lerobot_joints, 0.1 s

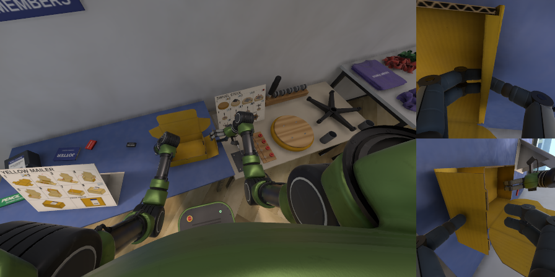R joints 8 6 92 17 -97 -96, 511 -133 121, 3 83 -55, -5 55 83, 57, tips 0 -39 135, 12 36 135, -12 36 135. L joints -17 5 88 -39 -94 -70, 521 157 41, 21 -5 -98, -1 100 -5, 4, tips 0 10 126, 12 -11 129, -12 -11 129. Torso joints 695. Base. Camera 98 -14 903, 48 -10 -87, -20 -98 0
{"right_j1.pos": 8.1, "right_j2.pos": 6.4, "right_j3.pos": 92.5, "right_j4.pos": 17.0, "right_j5.pos": -97.5, "right_j6.pos": -96.4, "right_grip.pos": 45, "right_thumb_x.pos": 0.0, "right_thumb_y.pos": -38.9, "right_thumb_z.pos": 135.2, "right_index_x.pos": 11.5, "right_index_y.pos": 35.5, "right_index_z.pos": 135.4, "right_middle_x.pos": -11.5, "right_middle_y.pos": 35.7, "right_middle_z.pos": 135.2, "left_j1.pos": -17.4, "left_j2.pos": 4.8, "left_j3.pos": 87.8, "left_j4.pos": -38.7, "left_j5.pos": -93.9, "left_j6.pos": -69.6, "left_grip.pos": 3, "left_thumb_x.pos": 0.0, "left_thumb_y.pos": 10.1, "left_thumb_z.pos": 126.1, "left_index_x.pos": 11.5, "left_index_y.pos": -11.3, "left_index_z.pos": 128.7, "left_middle_x.pos": -11.5, "left_middle_y.pos": -11.2, "left_middle_z.pos": 128.5, "t1.pos": 694.7, "forward.pos": 0.0, "left.pos": 0.0, "turn_left.pos": 0.0}

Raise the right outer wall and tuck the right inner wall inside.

{"right_j1.pos": 7.8, "right_j2.pos": 5.7, "right_j3.pos": 93.2, "right_j4.pos": 25.1, "right_j5.pos": -97.6, "right_j6.pos": -95.2, "right_grip.pos": 43, "right_thumb_x.pos": 0.0, "right_thumb_y.pos": -36.7, "right_thumb_z.pos": 135.8, "right_index_x.pos": 11.5, "right_index_y.pos": 35.5, "right_index_z.pos": 135.7, "right_middle_x.pos": -11.5, "right_middle_y.pos": 35.5, "right_middle_z.pos": 135.4, "left_j1.pos": -17.5, "left_j2.pos": 4.8, "left_j3.pos": 87.5, "left_j4.pos": -38.7, "left_j5.pos": -93.8, "left_j6.pos": -69.4, "left_grip.pos": 0, "left_thumb_x.pos": 0.0, "left_thumb_y.pos": 2.0, "left_thumb_z.pos": 121.6, "left_index_x.pos": 11.5, "left_index_y.pos": -4.0, "left_index_z.pos": 125.3, "left_middle_x.pos": -11.5, "left_middle_y.pos": -4.2, "left_middle_z.pos": 125.2, "t1.pos": 694.6, "forward.pos": 0.0, "left.pos": 0.0, "turn_left.pos": 0.0}
